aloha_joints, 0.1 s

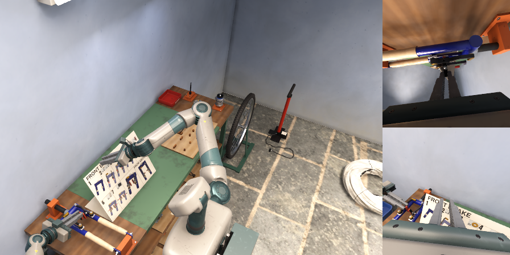R joints 121 54 -115 130 -132 54 78, 663 -204 320, 79 25 -56, 30 -96 -1, 19. L joints 71 40 -83 88 -39 43 105, 657 22 152, 1 -94 -35, 100 1 -1, 11. Torso joints 738. Base. Camera -188 642 1568, 31 -69 -66, -89 -46 6
[1.246, 0.697, -1.444, 1.534, -0.678, 0.756, 1.832, 0.09, 2.107, 0.950, -2.010, 2.270, -2.303, 0.936, 1.357, 0.15, 0.738, 0.000, 0.000, 0.000]

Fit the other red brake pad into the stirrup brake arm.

[1.234, 0.684, -1.443, 1.519, -0.678, 0.762, 1.817, 0.06, 2.107, 0.950, -2.010, 2.270, -2.304, 0.936, 1.357, 0.15, 0.738, 0.000, 0.000, 0.000]
